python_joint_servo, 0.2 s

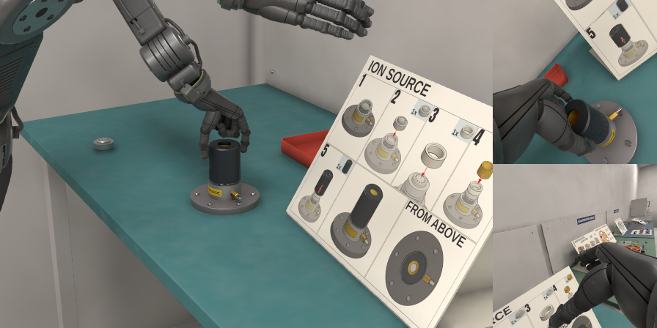R joints -6 131 31 127 62 -71 148, 514 -285 388, 80 17 -58, 36 -90 24, 81, tips 13 -10 103, 18 89 104, 3 90 105, -11 90 102, -24 88 86. L joints 125 22 -128 117 69 -59 105, 500 61 98, -1 0 -100, -100 -7 1, 41, tips 12 -2 105, 12 -75 105, 5 -36 58, -8 -35 49, -18 -33 45. Torso joints 664. Base. Camera 47 -1139 575, 35 86 -37, 92 -38 0
right.servo_j([-0.105, 2.291, 0.546, 2.212, 1.088, -1.238, 2.590])
right.gripper.move(0.081)
right.move_thumb(0.013, -0.010, 0.103)
right.move_index(0.018, 0.089, 0.104)
right.move_middle(0.003, 0.090, 0.105)
right.move_ring(-0.011, 0.090, 0.102)
right.move_little(-0.024, 0.088, 0.086)
left.servo_j([2.175, 0.392, -2.238, 2.047, 1.196, -1.035, 1.829])
left.gripper.move(0.041)
left.move_thumb(0.012, -0.002, 0.105)
left.move_index(0.012, -0.075, 0.105)
left.move_middle(0.005, -0.036, 0.058)
left.move_ring(-0.008, -0.035, 0.049)
left.move_little(-0.018, -0.033, 0.045)
torso.move(0.664)
base.move(0.000, 0.000, 0.000)

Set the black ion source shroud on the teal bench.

right.servo_j([-0.105, 2.292, 0.545, 2.212, 1.088, -1.240, 2.590])
left.servo_j([2.122, 0.596, -2.217, 2.047, 1.213, -0.695, 1.119])
left.move_index(0.013, -0.076, 0.105)
left.move_middle(0.005, -0.036, 0.061)
left.move_ring(-0.009, -0.034, 0.055)
left.move_little(-0.018, -0.033, 0.047)
